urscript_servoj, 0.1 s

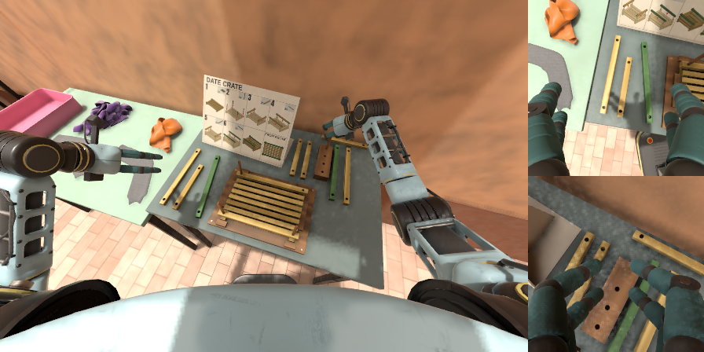R joints 38 23 -19 72 32 -71 88, 664 -273 964, 51 12 -85, 20 -98 -1, 29, tips 19 -22 131, 19 23 131, -19 22 131, -19 -22 131. L joints -10 39 27 135 51 -94 95, 432 360 1082, 57 -8 -82, -15 -99 0, 112, tips 19 66 131, 19 -66 131, -19 -66 131, -19 66 131. Torso joints 802. Base. Head 0 57. Camera 123 0 1488, 54 0 -84, 0 -100 0
servoj([0.6661, 0.4041, -0.3340, 1.2500, 0.5638, -1.2455, 1.5397]) # right
rq_move(190) # right
set_thumb([0.019, -0.022, 0.131]) # right
set_index([0.019, 0.023, 0.131]) # right
set_middle([-0.019, 0.022, 0.131]) # right
set_ring([-0.019, -0.022, 0.131]) # right
servoj([-0.1677, 0.6816, 0.4651, 2.3551, 0.8849, -1.6478, 1.6534]) # left
rq_move(0) # left
set_thumb([0.019, 0.066, 0.131]) # left
set_index([0.019, -0.066, 0.131]) # left
set_middle([-0.019, -0.066, 0.131]) # left
set_ring([-0.019, 0.066, 0.131]) # left
set_torso([0.802])
set_base([0.000, 0.000, 0.0000])
set_head([-0.0010, 1.0012])

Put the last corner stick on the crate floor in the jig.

servoj([0.7763, 0.3379, -0.3481, 1.0412, 0.4600, -1.1661, 1.6259]) # right
rq_move(189) # right
set_index([0.019, 0.022, 0.131]) # right
set_ring([-0.019, -0.023, 0.132]) # right
servoj([-0.1687, 0.6810, 0.4669, 2.3561, 0.8863, -1.6486, 1.6528]) # left
